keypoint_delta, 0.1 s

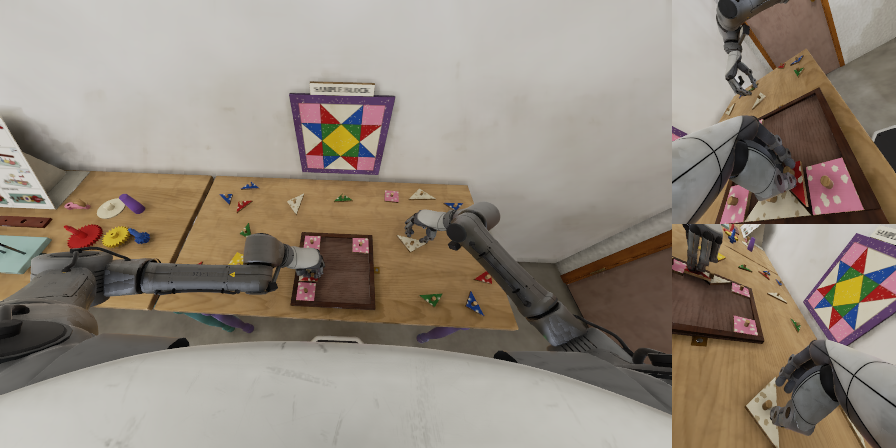R 285 692 393, 0 100 0, -73 0 68, 27, tips 15 29 134, 26 73 135, 7 72 135, -11 43 71. L -80 712 263, 0 100 0, -96 0 -27, 4, tips 17 -40 135, 26 -62 136, 7 -57 135, -11 -45 64. Base. Head 2 57. Camera 1557, 0 84 54, 100 0 0

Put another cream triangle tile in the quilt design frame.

R499511500501500500500500499t500500500m500500499r500500500 L498504501507499499499499496t498494498i499505498m500501499r500500500 B500500500 E499500
